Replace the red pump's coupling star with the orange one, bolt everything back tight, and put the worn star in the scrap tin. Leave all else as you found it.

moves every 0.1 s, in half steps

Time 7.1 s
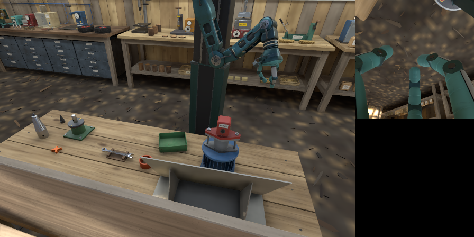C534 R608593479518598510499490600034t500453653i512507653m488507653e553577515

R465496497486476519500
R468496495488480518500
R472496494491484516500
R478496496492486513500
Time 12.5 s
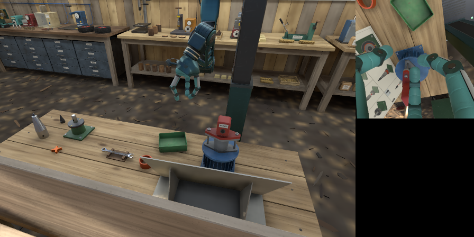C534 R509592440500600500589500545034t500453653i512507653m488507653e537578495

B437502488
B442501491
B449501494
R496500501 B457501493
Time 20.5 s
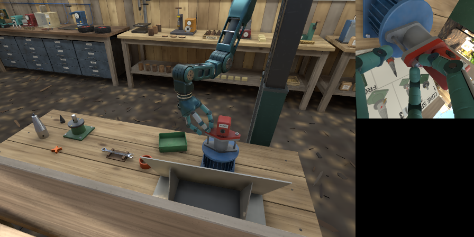C534 R529619417564572471565430471035t500453653i513508653m487507653e547569478

R498504489501422502500i492495496m501499499
R499504488500422500500i492495496m502499498
R501504487498424501500i492495496m503498498
R502502489499424503500i492495496m504498498
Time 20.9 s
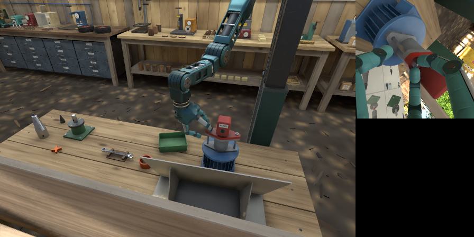C534 R528619417570571506571430506034t500453653i512507652m487508652e541557464

R502500489499428503500m505497498
R502490492498454501500i493496496
R501480497498492501500i495497497m506497499
R497486507498546501500i499499499
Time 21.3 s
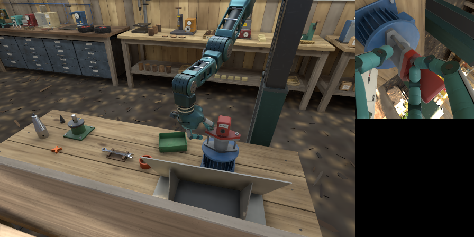C534 R529617415561572533563430534028t500453653i507504650m490506651e541551457

R496494515500592500500i504502502m499501502
R499498520502612499500i505503503m497502501
R502500521500616500500
R507500517500616500500
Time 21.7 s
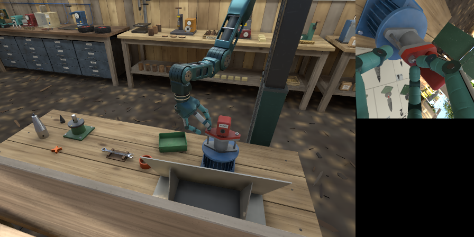C534 R528616417566572482570431481031t500453653i511506652m489506652e545567474

R512500514501616497500
R512504511501614497500
R513508508499606498500
R508514504500566500500m499500500
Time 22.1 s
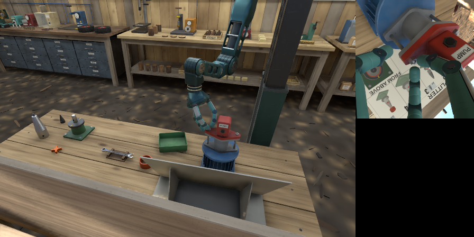C534 R530617419537572441538431439032t500453653i511507652m489507652e560579492

R501516502502520499500
R492512496501472497500
R488506493499440498500
R489504491500424500500i501500500
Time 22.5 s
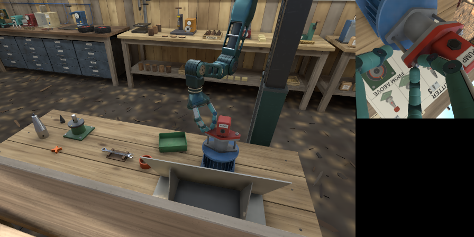C534 R529619419538571441539430440035t500453653i513507653m487508653e558577490

R492504491501422502500m503498500
R493502493501424502500i498499499
R494502492501424502500i496497498m502499500
R496502491500422500500i494496497m501499499
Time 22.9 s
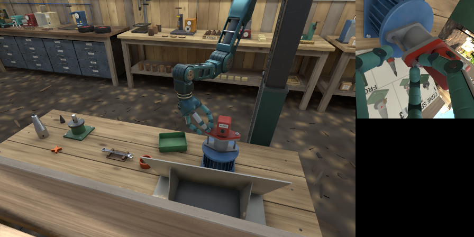C534 R529619417561572467563430466035t500453653i514508653m488507653e547569478

R498502489500422500500i493496497m502499498
R501502490501424502500i492495496m503498497
R502502489499424503500m503498497
R504502488498424501500m504498497
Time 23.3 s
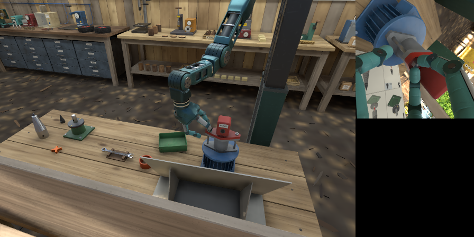C534 R528619416569571511571430511033t500453653i512507652m487507652e541558464

R504500488498430501500i493496497m505497498
R502490492499456503500i494497498m505497499
R499482496m504498501
R500486500i499499500m501499503
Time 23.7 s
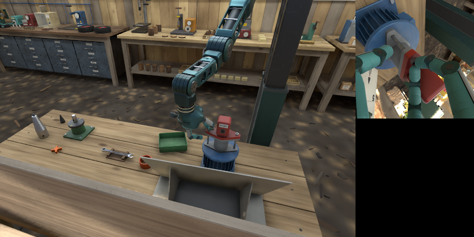C534 R529617415561572533563431534027t500453653i507504651m491505651e541550456

R501494502i503502502m498501502
Ri505503502m497502501
hold
Rm498501500
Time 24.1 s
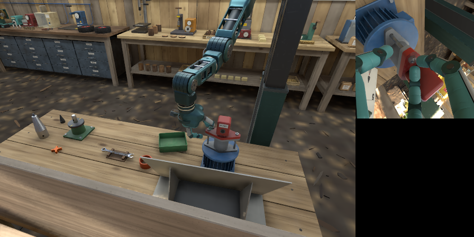C534 R529616416561572533564431534032t500453653i511506652m489506653e541551457

hold
hold
hold
hold
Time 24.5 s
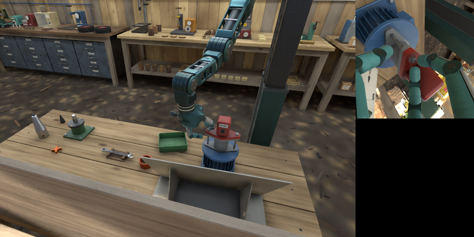C534 R529616415561572533564431534033t500453653i512507653m488507653e541551457

hold
hold
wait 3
R497500507500546500500
R496500515500594500500
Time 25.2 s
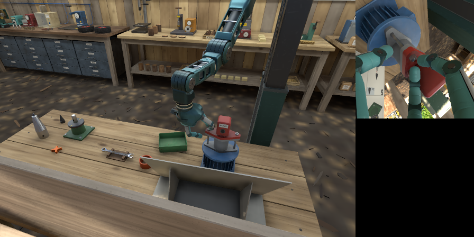C534 R529616415567572518570431519033t500453653i512507653m488507653e541553459

R497500521499614498500
R502498521499616498500
R508500519502616499500
R510502515502614499500
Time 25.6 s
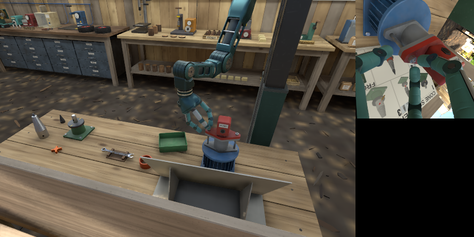C534 R529616418557572461560431460033t500453653i512507653m488507653e548571479

R512506511501614497500
R514508510499608498500
R509514506500568500500
R501516502502520499500
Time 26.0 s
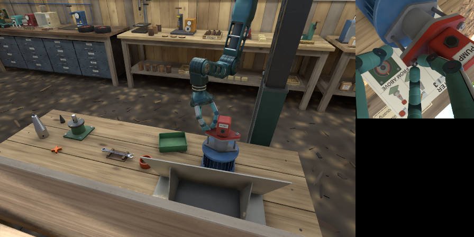C534 R530618419524572435526431433033t500453653i512507653m488507653e562579493

R492512496501472497500
R488506493499438498500m501500499
R489504491500424500500m502499498
R492504491501424502500m503498497
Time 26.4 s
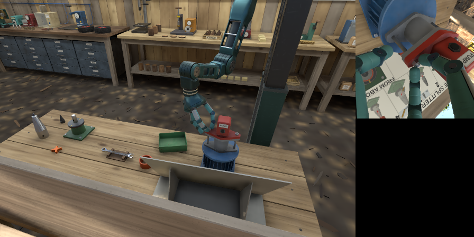C534 R529619418550571451551430450035t500453653i514508653m488507652e555576487

R494502492501424502500i496498498
R496502493501422502500i494496497
R494502492501422502500i492496497m501499501
R495502489501424502500i492495497m501499502
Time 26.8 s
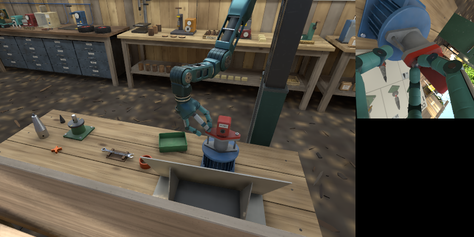C534 R528619417568572486570430486033t500453653i512507652m488507652e545567474

R497502488500424500500i492496497m501500503
R501504487498424501500
R504504488499424503500i494497497
R507502488499430503500i496498497m502499499
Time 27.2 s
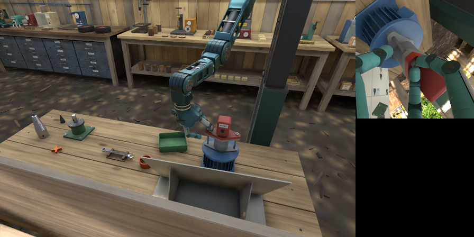C534 R528619416565572525567430526033t500453653i510506652m487508655e540554460

R504492492501456502500i497499498m503498497
R502482496500492500500i499500498m502499496
R499486506498546501500i502501500
R497494517498590501500i503502502
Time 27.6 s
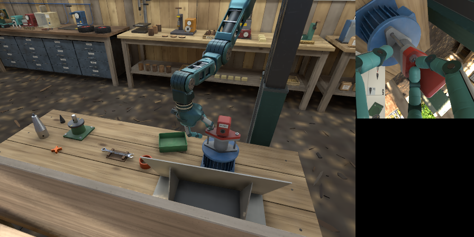C534 R529616415565572524568431525030t500453653i509505650m489506651e541554460

R497498521500612500500m499501501
R501498519500616500500
R507500517499616498500
R511502512501616497500m500500501
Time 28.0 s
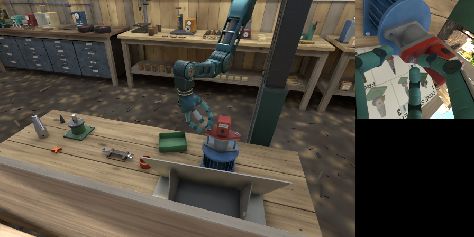C534 R529616418557572461560431460033t500453653i512507652m488507652e549571479

R514504510501614497500
R514508510502606499500
R507514507500566500500
R498516501499520498500
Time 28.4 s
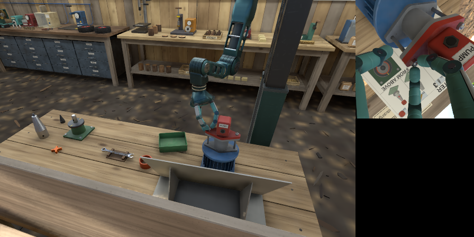C534 R530618419525572435527431433033t500453653i512507652m488507653e562579493

R492512496499472498500
R490506492502440499500
R489504491502426499500m502499499
R492502491500422500500m503498498
